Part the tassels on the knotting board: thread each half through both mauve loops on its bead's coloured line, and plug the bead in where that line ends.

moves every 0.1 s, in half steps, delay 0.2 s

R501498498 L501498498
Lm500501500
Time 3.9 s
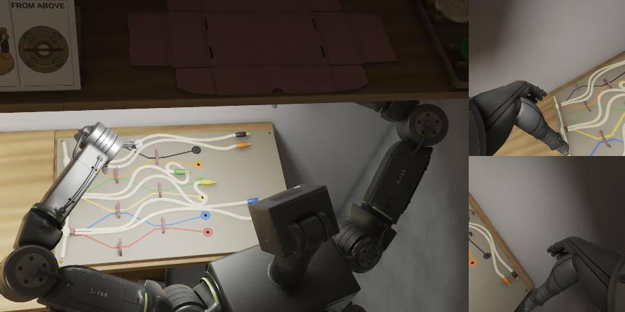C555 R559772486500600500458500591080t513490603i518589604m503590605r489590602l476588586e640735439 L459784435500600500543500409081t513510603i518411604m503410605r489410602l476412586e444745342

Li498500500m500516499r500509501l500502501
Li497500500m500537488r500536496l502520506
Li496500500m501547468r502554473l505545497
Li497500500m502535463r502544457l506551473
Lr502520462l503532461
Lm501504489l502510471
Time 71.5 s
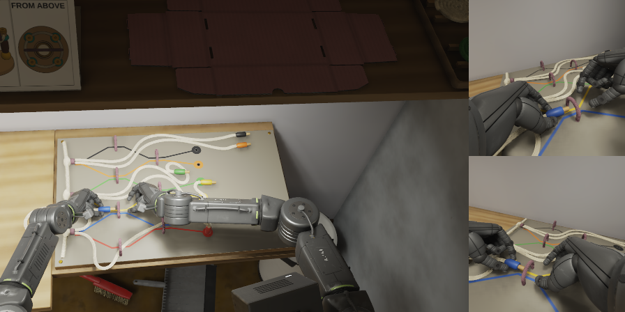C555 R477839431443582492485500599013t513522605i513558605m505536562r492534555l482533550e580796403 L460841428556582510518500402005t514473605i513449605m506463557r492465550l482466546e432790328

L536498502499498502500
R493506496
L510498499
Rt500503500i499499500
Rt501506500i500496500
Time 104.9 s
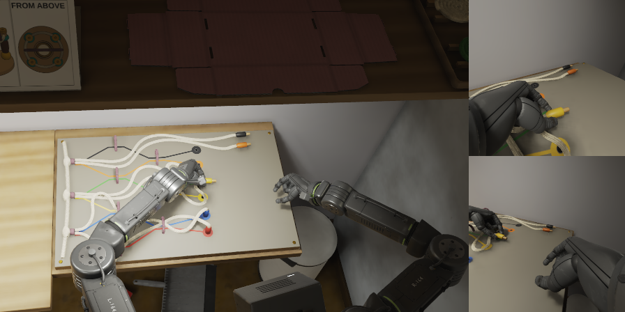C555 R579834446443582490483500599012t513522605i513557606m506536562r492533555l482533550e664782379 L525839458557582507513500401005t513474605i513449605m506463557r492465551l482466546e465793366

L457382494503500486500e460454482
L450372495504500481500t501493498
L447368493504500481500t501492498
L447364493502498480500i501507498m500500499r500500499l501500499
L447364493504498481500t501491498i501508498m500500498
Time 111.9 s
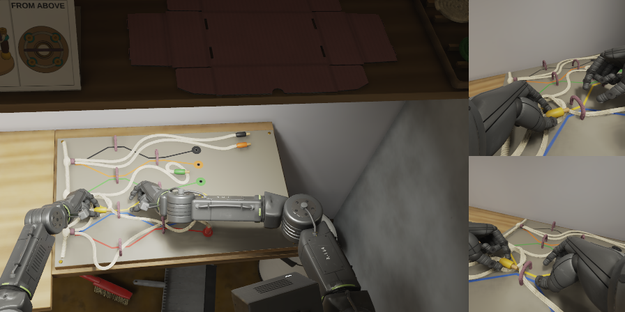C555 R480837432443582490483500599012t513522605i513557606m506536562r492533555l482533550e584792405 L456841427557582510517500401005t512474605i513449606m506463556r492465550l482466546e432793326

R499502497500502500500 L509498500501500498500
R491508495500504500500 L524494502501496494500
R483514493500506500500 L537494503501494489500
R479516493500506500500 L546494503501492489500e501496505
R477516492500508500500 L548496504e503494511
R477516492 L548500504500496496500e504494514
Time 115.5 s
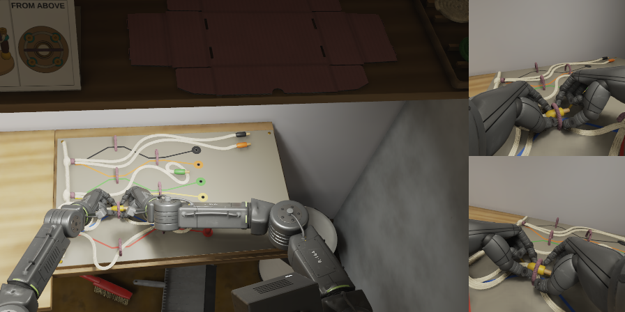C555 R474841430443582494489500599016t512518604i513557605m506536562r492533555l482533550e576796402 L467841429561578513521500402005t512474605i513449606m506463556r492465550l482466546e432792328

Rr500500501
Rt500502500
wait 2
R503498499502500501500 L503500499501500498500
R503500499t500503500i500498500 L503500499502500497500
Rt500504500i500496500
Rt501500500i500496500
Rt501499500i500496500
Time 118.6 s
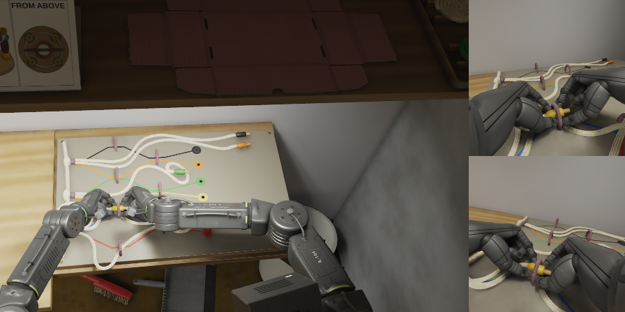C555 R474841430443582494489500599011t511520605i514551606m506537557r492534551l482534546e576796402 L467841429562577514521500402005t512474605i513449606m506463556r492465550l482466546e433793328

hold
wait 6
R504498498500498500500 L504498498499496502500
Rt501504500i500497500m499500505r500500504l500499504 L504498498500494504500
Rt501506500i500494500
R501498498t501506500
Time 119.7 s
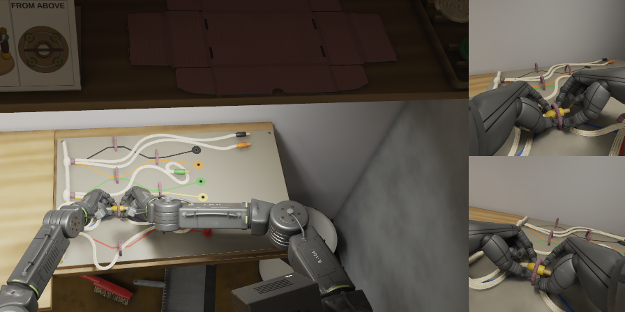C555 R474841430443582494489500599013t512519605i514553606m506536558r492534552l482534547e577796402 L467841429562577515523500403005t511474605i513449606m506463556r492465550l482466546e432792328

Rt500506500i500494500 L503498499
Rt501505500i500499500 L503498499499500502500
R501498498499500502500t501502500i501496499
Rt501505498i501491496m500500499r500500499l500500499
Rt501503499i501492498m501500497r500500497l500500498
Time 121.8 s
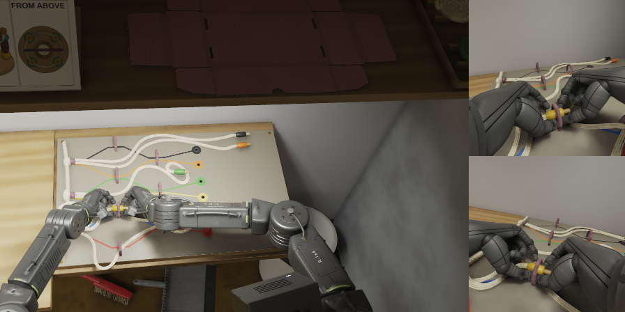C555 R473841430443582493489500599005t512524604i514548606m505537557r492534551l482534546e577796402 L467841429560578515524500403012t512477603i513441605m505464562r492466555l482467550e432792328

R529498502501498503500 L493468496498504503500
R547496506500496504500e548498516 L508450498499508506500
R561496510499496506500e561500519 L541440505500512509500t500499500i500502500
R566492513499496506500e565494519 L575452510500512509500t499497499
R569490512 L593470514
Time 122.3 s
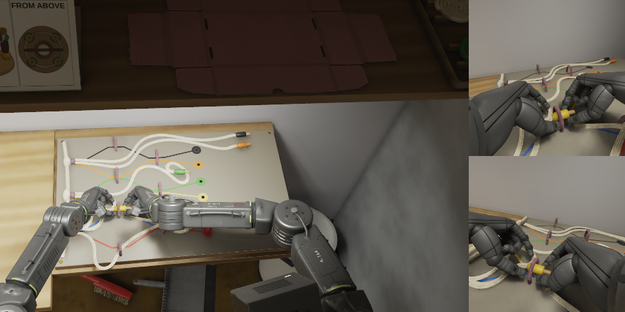C555 R479841431441581492487500599005t512524605i514548606m505537557r492534551l482534546e583796404 L468835429559580512520500402017t514482605i512441606m505464563r492466555l482467550e432789328

R566486510 L590494512500502504500
R560486509 L569514507499498502500t499499500
R545486505 L548526504500494500500
L534534501500492500500
L522530501
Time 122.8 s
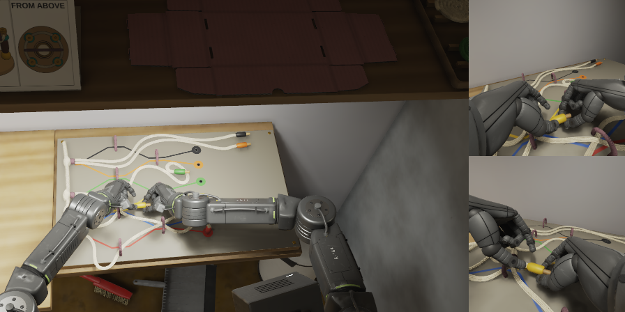C555 R490839434440579492486500599005t512524605i514548606m505537557r492534551l482534546e596795407 L482833432556582510518500402013t513479604i512442606m505464563r492466555l482467550e435788335

L514518499
hold
hold
Lt500495500i501507500
hold
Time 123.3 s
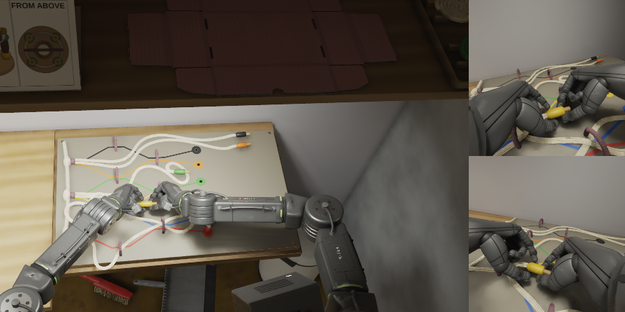C555 R492838434440580491486500599005t512524605i514548606m505537557r492534551l482534546e597794407 L485838432556582512521500402013t513478605i512442606m505464563r492466555l482467550e436789336

Lt500495500i501507500
Lt500495500i501507500
Lt500499500i500504499
Lt501494498i501508497m500500498r500500499l500500499
Rt502505499i500496499 Lm500500497r500500497l501500498
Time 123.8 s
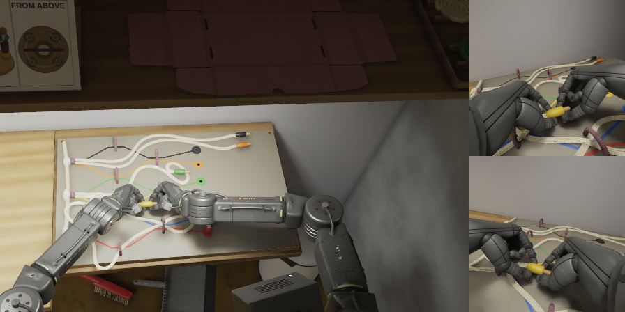C555 R492838434440580491486500599005t512524605i514548605m505537557r492534551l482534546e597794407 L485838432556582512521500402005t513474605i513449607m505464563r492466555l482467550e436789336

Lt500491498i501508498
Lm500500497l501500498
Lt500492498m500500497r500500498l500500498
hold
hold
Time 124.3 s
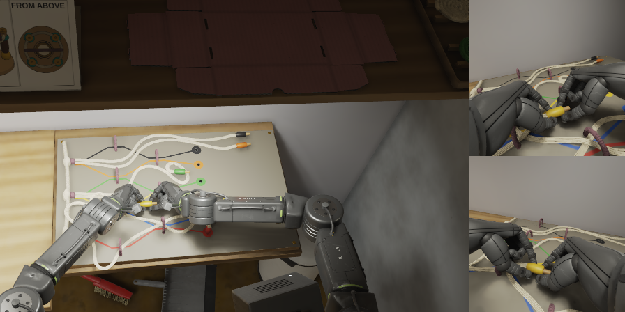C555 R492838434440580491486500599005t513524605i513548606m505537557r492534551l482534546e597794407 L485838432556582512521500402004t512473605i513449606m505464559r492466552l483467548e436789336

Rt500503499i500498499 Li502509497m500499498r500499498l500499499
Rt499500500i500500501
Rt500499500i500501500 L503500499
Rt501498500i500502500
Rt501498500i500503499
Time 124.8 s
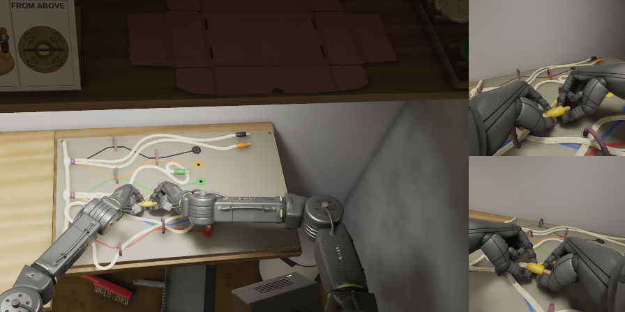C555 R492838434440580491486500599007t512523605i513549606m505537557r492534551l482534546e597794407 L485838432556582512521500402005t512473605i514450606m505463556r492465550l482467546e436789336

Rt500497500i499504500
Rt500496500i499508500m500500502r500500502l500500501
Rt500497500l500499502
Rt500500499r500499502l500499502
Rt500503500m500500502r500500502l500499502
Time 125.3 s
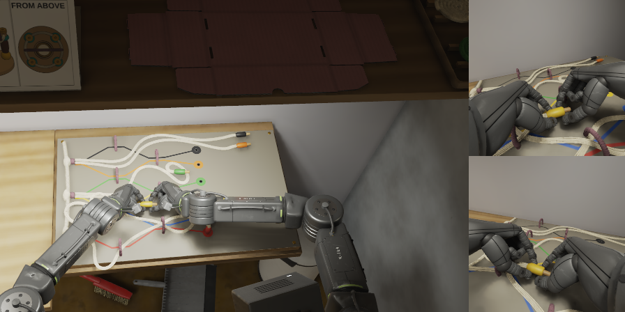C555 R492838434440580491486500599014t513519605i513554606m506537558r492534552l482534547e597794407 L485838432556582512521500402005t512474605i514450606m505463556r492465550l482466546e436790336

Lt502492498i500508498l500499499
Rm500500502r500500502l500500501
R510490499m500500502l500500501
R522476501
R536466518
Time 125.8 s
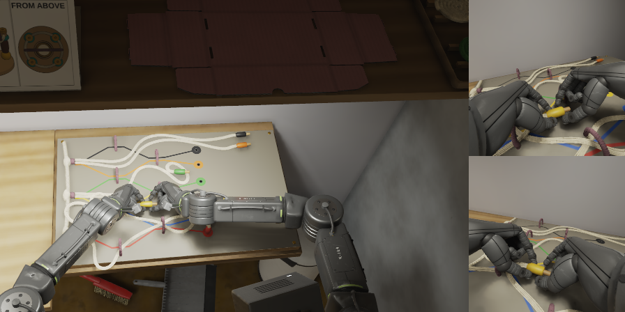C555 R492838434440580491486500599013t513521605i512557606m506537561r492534555l482533549e597794407 L485838432556582512521500402005t513474605i513450606m505463556r492465549l482466545e436790336

R547468543501498498500e537466507
R552480566500496496500 L500500507e507494516
R550498582501496494500 L496504528501500503500
R534516573 L492508546500500504500
R514534547502500497500 L490512561499498506500
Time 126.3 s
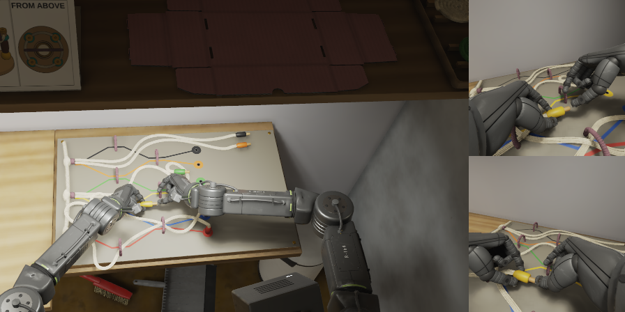C555 R500833441441580491485500599013t513522605i512558606m506537562r492534555l482533550e604789408 L485838433556582512521500402005t513474605i513450606m505463556r492465549l482466545e436789337

R496538519501504498500 L497512563499498506500
R484536500501508498500 L510510554
R482526495500510500500 L526506540
L537504524501500503500
L545502514
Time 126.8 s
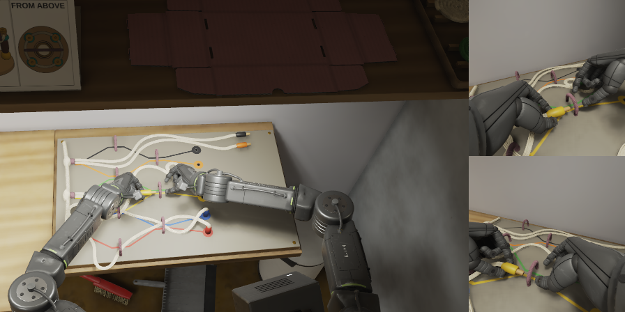C555 R501840449443582492486500599013t513522605i512558606m506537562r492534555l482533550e601792407 L484841445553584511521500402005t513474605i513450606m505463556r492465549l482466545e443790347

L549502507
R499498497 L541502505
hold
hold
L504498498
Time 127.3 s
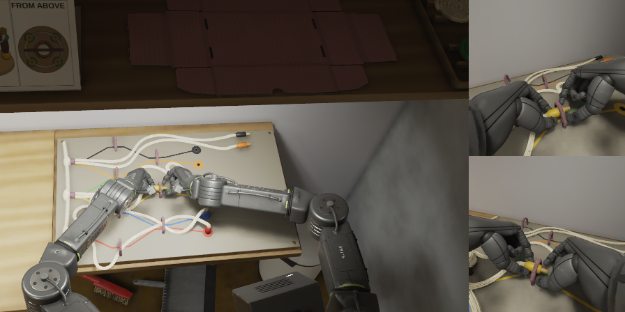C555 R500841449443582493489500599013t512522605i512558606m506537562r492534555l482533550e600793407 L493842448553584511521500402005t513474605i513450606m505463556r492465549l482466545e446791351

Rt501505500i501493500
hold
Rt501506500i500493500 Lt500494498i501506498
Rt501505500i501493500 Lm500500501r500500501l501501501
Rt501503499i501495498
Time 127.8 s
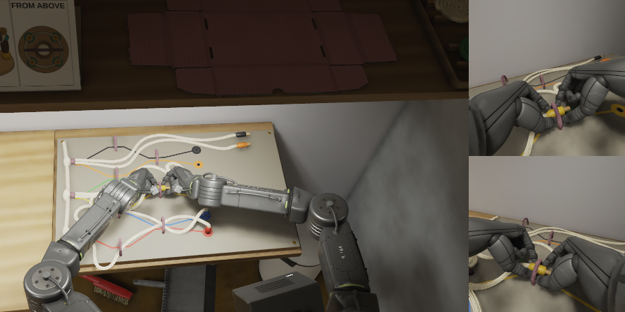C555 R500841449443582493489500599006t512525605i513552606m506537562r492534555l482533550e600793407 L493842448553584512521500402005t513474605i513450606m505463556r492465549l482466545e446791351

Rt501506498i501492497m500500498r499500498l500501498
Ri501494497m500500497l501500498
Rr500500497l501500498
Rm500500497l500500498
Rr500500498
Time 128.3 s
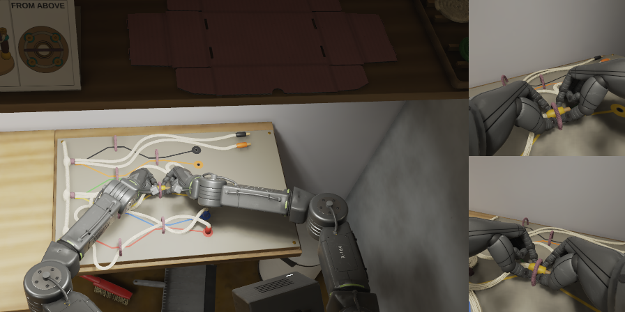C555 R500841449443582493489500599005t512526605i513550605m506537560r491534553l482533548e600793407 L493842448553584512521500402005t512474604i513450606m505463557r492465550l482466546e446791351

hold
Rm500500498r500501498l500501499
hold
hold
Rr500501499l501500499 L502498497
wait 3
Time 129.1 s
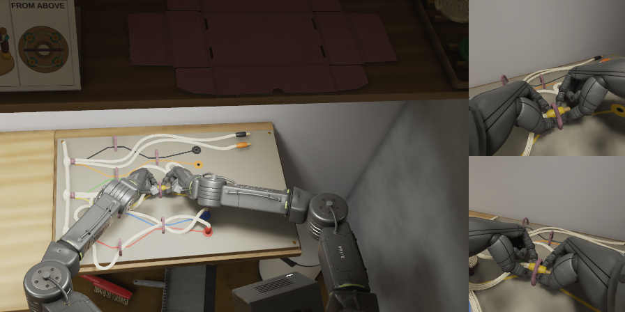C555 R500841449443582493489500599005t512526605i513550605m506537556r492535550l482534545e600793407 L493842448553584512521500402005t512474604i513450606m505463557r492465550l482466546e446791351

Lt501497499i501503499
Lt500501500i500501500
Li500499500
Lt500502500i500498500
L502498497t500502500i500498500
Lt500503500i499497500
Lt500506500i499493499m500500502r500500502l500500501
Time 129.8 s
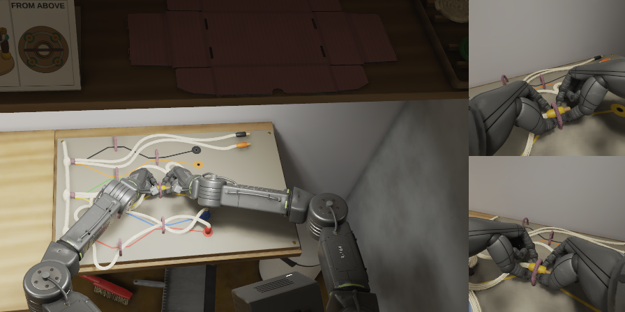C555 R500841449443582493489500599005t512526605i513550605m506537556r492535550l482534545e600793407 L493842448553584512521500402008t512476604i513448606m505463557r492465550l482466546e446791351

Lt500507500l500501503
Lt501507500i500497499r500500503
Lt501505500m500500502
Lt501502500i500501500l500500501
Lt501500501m500500502r500500502l500500501
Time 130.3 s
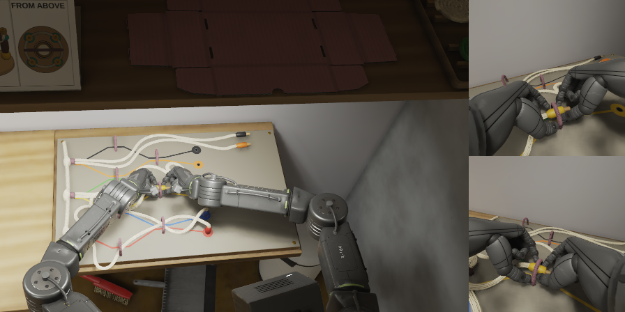C555 R500841449443582493489500599005t512526605i513550605m506537556r492535550l482534545e600793407 L493842448553584512521500402018t512483604i513442605m506463560r492465554l482467549e446791351

R513498501 L498490496t501499501
R533498503 L491476495t501498500m500500502
R553494505501500503500 L496458495501504494500r500501501e494482499
R565488503 L511442497502508488500t500497500
R571480501 L539442497504510477500t499495500i500504500m500501501
R569472496499500502500e568478498 L567456495505506471500
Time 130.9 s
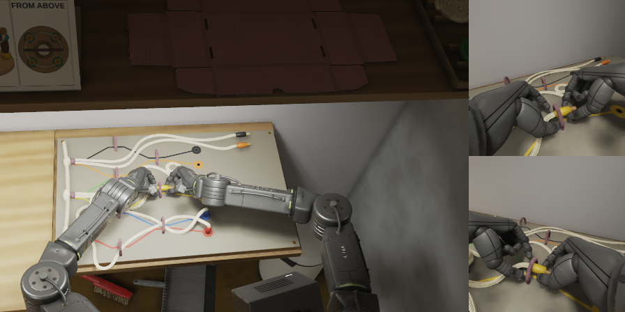C555 R505841450442581494489500599005t512526605i513550605m506537556r492535550l482534545e606793407 L492838447554583511520500402016t513481604i513443605m506463562r492466556l482467550e445789350

R564466493 L577474494505504471500t500497500i500502500
R559464490 L573488493504502472500t501495499i501504499m500500499r500500499
R546470492 L554494494502500480500t500499500i500501500m499500500
L532496496502500488500t500498500i500502500
L514498496t500496499i500504499m500500498r500500498l500499499
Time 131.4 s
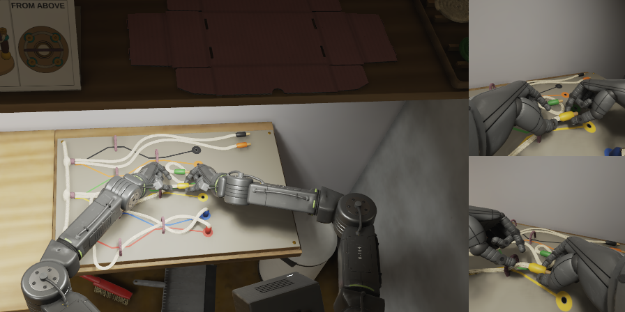C555 R519835449441581494489500599005t512526605i513550605m506537556r492535550l482534545e619789407 L506830447569571511516500401006t513475604i513448605m505464562r492466555l482467550e446791351

Lt500499500i500501500m500499500r500500501l500500501
R501498498 Lt500501500i500498500m500500501l500500501
hold
L502500497i500498501
L508508498
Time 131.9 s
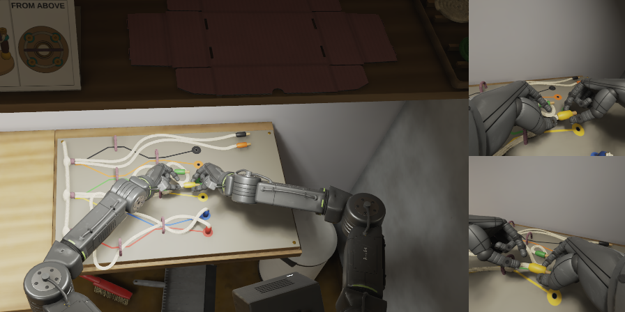C555 R520834449441581493489500599005t512526605i513550605m506537556r492535550l482534545e620788406 L507830447571569512516500401006t513474604i513447605m505464563r492466556l482467550e447792351

L512516500
Rt500507498 L516522500
L516522500
L512516500
hold
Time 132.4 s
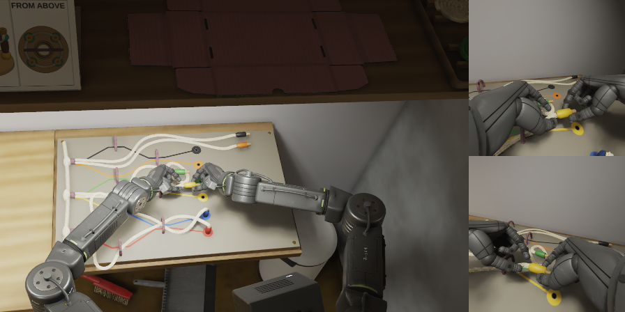C555 R520834449441581493489500599005t512526604i513551605m506537556r492535550l482534545e620788406 L509833447571569512516500401007t513475604i513446606m505464563r492466556l482467550e448793352

hold
Lt500498501i500504500
Lt500496501i500506500
Lt500495500i500506500
Lt500494500i501507500
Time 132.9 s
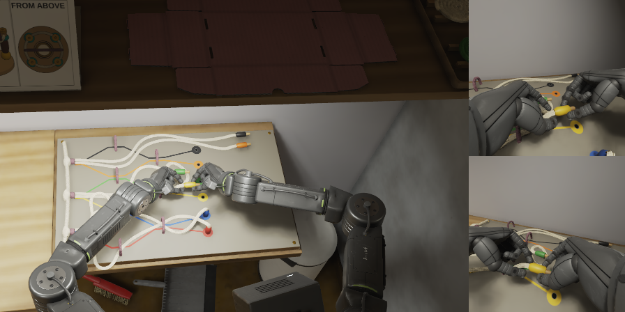C555 R520834449441581493489500599005t512526604i513551605m506537556r492535550l482534545e620788406 L510835447571569512516500401006t513474605i513448606m505464563r492466556l482467550e448794353

Lt500494499i501507499
Lt500495500i501506499
Lt500493500i501508498
Lt500496500
Lt500492498i501508498m500500499r500500499l500500499
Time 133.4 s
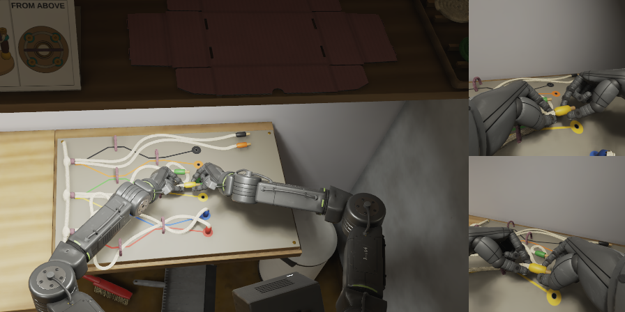C555 R520834449441581493489500599005t512527604i513551605m506537556r492535550l482534545e620788406 L510835447571569512516500401000t513469605i514454606m505464563r492466556l482467550e448794353

Lt501489496i502511496m500500498r500500498l501500498
Lm500500497r500500497
Ll501500498
Lm500500497r500500497l500500498
Ll500500498
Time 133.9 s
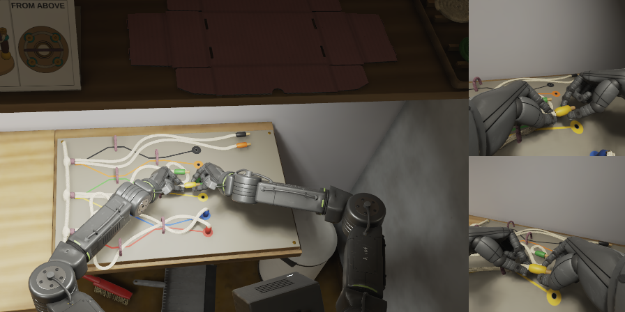C555 R520834449441581493489500599005t511526604i513551605m506537556r492535550l482534545e620788406 L510835447571569512516500401000t513471606i514457605m505464560r492466554l483467549e448794353

Lt500488497m500500497
Rt503506498 Lt500489497i501507498m500499498r499499499l500499499
hold
Rt501503499i500497499 Lt500488496i501509497
Rt499500500i500501500 Lt501487496r500499499l500500499
Rt499499500 Lm500500499
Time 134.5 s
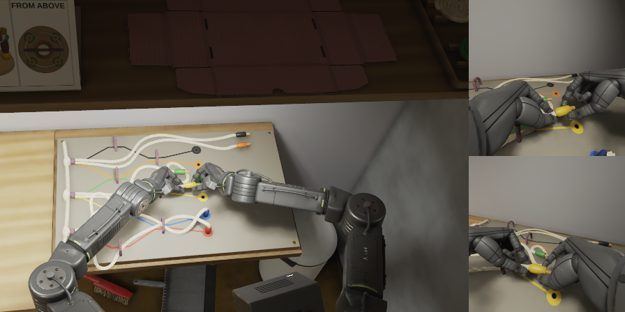C555 R520834449441581493489500599005t512526604i513551605m506537556r492535550l482534545e620788406 L510835447571569512516500401000t513470606i514457606m505463556r491466551l482466546e448794353

Rt500499500i500502500 Lr500499499
Rt500498500i500502500 Ll500499499
Rt500497500i500503500 Lr500500499
Rt500497500i500503500
hold
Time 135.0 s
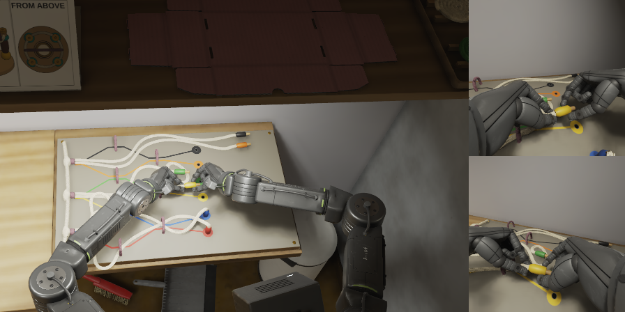C555 R520834449441581493489500599009t511523604i513554605m506537556r492535550l482534545e620788406 L510835447571569512516500401000t513470606i514457606m505463555r492465549l482466545e448794353

Ri500502500m500500501r500500501l500500501 Li502510496m500500499
Rt501500500m500500503r500499502
Ri499501500m500500505r500499504 Lt501486496i502511496r500499499
Rt501500500r500499504l500500501 Lt500488496i501510496
R510490499l500500501
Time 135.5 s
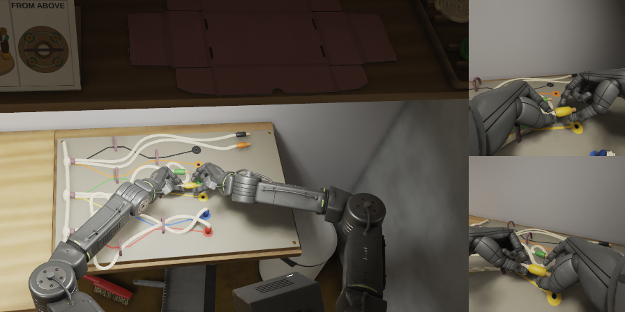C555 R520834449441581493489500599012t511521604i513557605m506537558r492534551l482534546e620788406 L510835447571569512516500401000t513469605i514456606m505463555r492465549l482465544e448794353

R523476500t501500500m499500502l500500501
R548468500500498500500r500500501l500500501
R576472500501496498500l500500501
R601482500501494498500l500500501e582476473 L506496497503504506500
R615490504501492498500l500499503e592474465 L511494497509512517500
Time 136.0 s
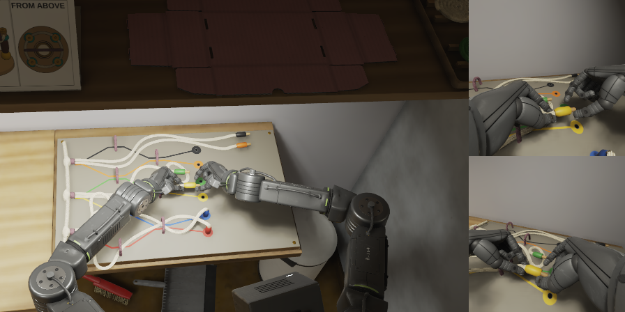C555 R524830449441581493489500599012t512521604i513557605m505537562r492534555l482534547e626786405 L510835447571569512516500401000t513469605i514456606m505463555r492464548l482465544e448794353

R620496508501492498500 L515492497516520528500e511480518
R619502513 L518492497520524534500e510480515
R618506519 L518490497520526537500e510476515
R617514525 L518492497520526537500
R615516529 L518492497520528537500
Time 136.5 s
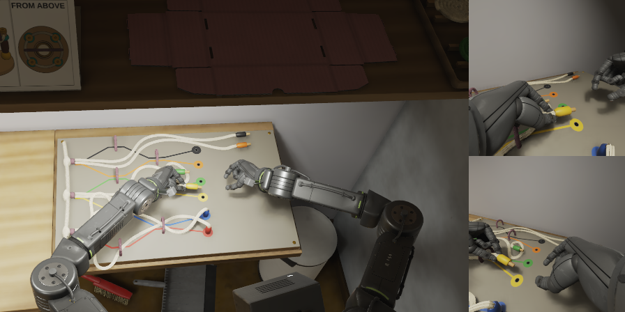C555 R547829451443582492484499599012t512521604i513557605m505537562r492534555l482533550e645781397 L512834447561578511505510401000t513469605i514456606m505463555r492464548l482465544e450791355

R615518533 L518492497521528535500
R604516532 L516492496521526535500
R589514526 L517492494521526535500
R564510518 L517492494521526535500
R536504509 L519492495521528535500
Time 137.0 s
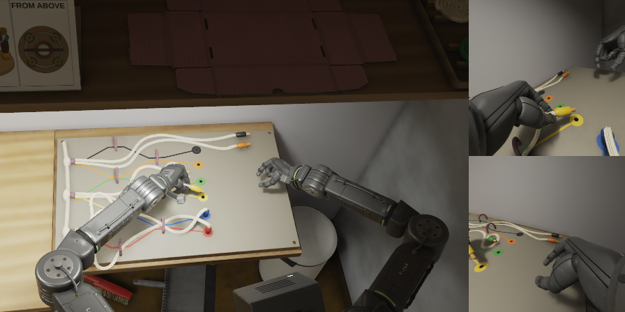C555 R570833458443581491484500599012t512521604i513557605m505537562r492534555l482533550e655781389 L515833447542590513482522404000t513469605i514456606m505463555r492464548l482465544e451787357

L517494494520526537500
L517494494520526537500
L517492494521526535500
L518494492521528535500
L517494494521528535500e514478512
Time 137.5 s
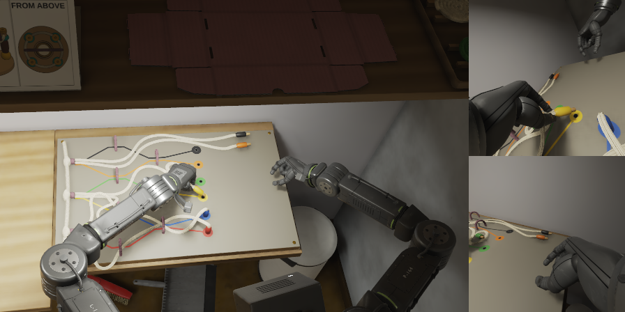C555 R577834460443582491484500599012t512521604i513557605m505537562r492534555l482533550e657781388 L518832447519596522456528415000t513469605i514456606m505463555r492464548l482465544e454784360

L517494494523526536500e514478512
L517494494523526536500
L517494494521526535500
R499498497 L516496493520526537500
L516494493520526537500
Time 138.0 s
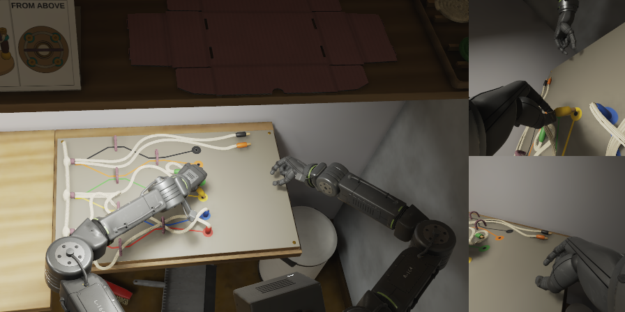C555 R577834460443582491484500599012t512521604i513557605m505537562r492534555l482533550e657782388 L521831447502594534436527428000t513469605i514456606m505463555r492464548l482465544e456780362

L517496491520528537500
L516496493521528535500
L516496493521526535500
L516498493521526535500
L516496493521526535500
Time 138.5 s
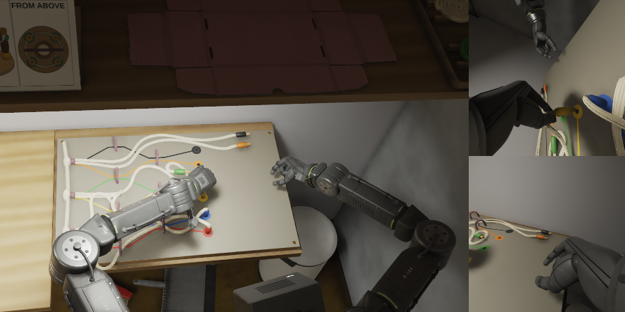C555 R577834460443582491484500599012t512521604i513557605m505537562r492534555l482533550e657782388 L524830446486587548418517445000t513469605i514456606m505463555r492464548l482465544e458776364

L516496493521526535500
L516496493521526535500
L516496493520526537500
L513498494517522531500
L507498495511514520500
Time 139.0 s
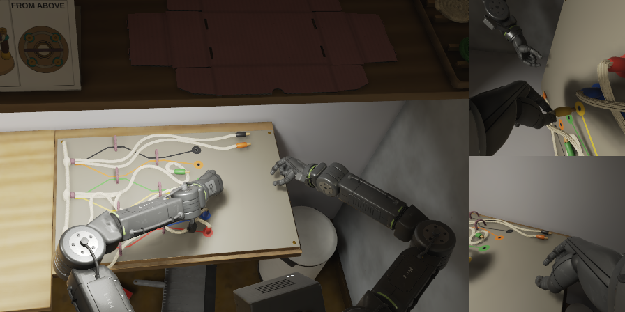C555 R577834460443582491484500599012t512521604i513557605m505537562r492534555l482533550e657782388 L527829446476574563407502463000t513469605i514456606m505463555r492464548l482465544e461774365

hold
hold
hold
hold
hold
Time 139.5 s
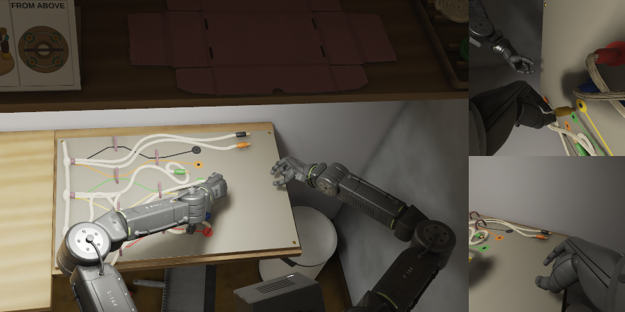C555 R577834460443582491484500599012t512521604i513557605m505537562r492534555l482533550e657782388 L529829446473566570405493470000t513469605i514456606m505463555r492464548l482465544e462773366

R498498496 L497498498
R496498495
hold
R496498495
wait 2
L498506496497500494500
L497512498494500490500
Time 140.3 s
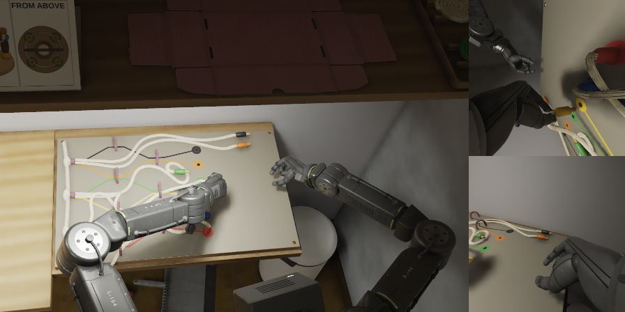C555 R576834460443582491484500599012t512521604i513557605m505537562r492534555l482533550e657782388 L528829446473567570405493470000t513469605i514456606m505463555r492464548l482465544e462773366

L497516498494500487500
L497516498493500489500
L498514496
L498514496
L499514497
